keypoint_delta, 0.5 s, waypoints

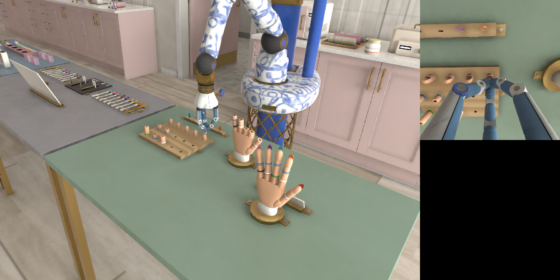R -6 550 1095, 1 100 3, 29 3 -96, 0, tips 0 -7 146, 6 3 146, -7 4 146. Base. Camera 622, 1 49 87, 100 -2 0

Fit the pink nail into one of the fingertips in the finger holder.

R499508500500500502500501502t500510495i485492490m514491490 B500500500
